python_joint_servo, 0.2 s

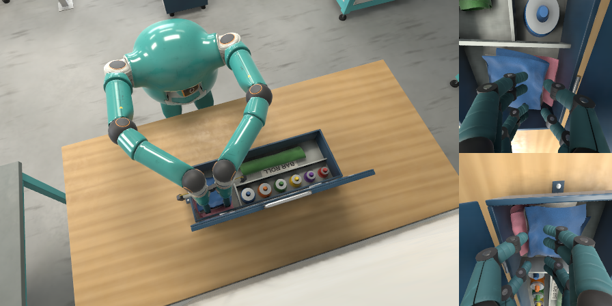R joints 136 35 -98 52 -65 83 43, 652 -33 88, 5 6 -100, -100 -1 -5, 24, tips 0 -21 145, 12 20 146, -12 20 146. L joints 134 37 -93 55 -69 84 45, 650 37 88, 6 -7 -100, 100 -1 6, 25, tips 0 21 145, 12 -20 147, -12 -20 147. Torso joints 343. Base. Camera 935 -2 1180, -38 9 -92, 28 96 -2
right.servo_j([2.368, 0.605, -1.702, 0.908, -1.126, 1.455, 0.748])
right.gripper.move(0.024)
right.move_thumb(0.000, -0.021, 0.145)
right.move_index(0.012, 0.020, 0.146)
right.move_middle(-0.012, 0.020, 0.146)
left.servo_j([2.337, 0.638, -1.624, 0.956, -1.197, 1.467, 0.780])
left.gripper.move(0.025)
left.move_thumb(0.000, 0.021, 0.145)
left.move_index(0.012, -0.020, 0.147)
left.move_middle(-0.012, -0.020, 0.147)
torso.move(0.343)
base.move(0.000, 0.000, 0.000)

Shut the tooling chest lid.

right.servo_j([2.402, 0.650, -1.695, 0.984, -1.124, 1.464, 0.785])
right.gripper.move(0.025)
right.move_thumb(0.000, -0.022, 0.145)
right.move_middle(-0.012, 0.021, 0.146)
left.servo_j([2.368, 0.677, -1.616, 1.023, -1.193, 1.483, 0.815])
left.gripper.move(0.024)
left.move_thumb(0.000, 0.022, 0.145)
left.move_middle(-0.012, -0.021, 0.146)
